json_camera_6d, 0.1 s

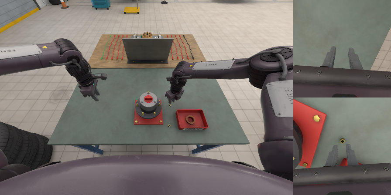R 178 27 741, 0 58 82, 87 -40 28, 19. L -287 -6 607, 0 57 82, 9 82 -57, 30. Base. Head 0 55. Camera 689, 0 -57 -82
{"right": {"position": [0.178, 0.027, 0.741], "rotation": [-0.488, -0.712, 0.505, 0.873, -0.401, 0.278], "gripper": 0.019}, "left": {"position": [-0.287, -0.006, 0.607], "rotation": [0.996, -0.073, 0.052, 0.090, 0.819, -0.566], "gripper": 0.030}, "base": [0.000, 0.000, 0.000], "head": [-0.001, 0.961]}

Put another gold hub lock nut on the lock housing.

{"right": {"position": [0.180, 0.035, 0.754], "rotation": [-0.604, -0.653, 0.456, 0.797, -0.499, 0.341], "gripper": 0.019}, "left": {"position": [-0.288, -0.005, 0.607], "rotation": [0.996, -0.073, 0.052, 0.090, 0.819, -0.566], "gripper": 0.030}, "base": [0.000, 0.000, 0.000], "head": [0.001, 0.962]}
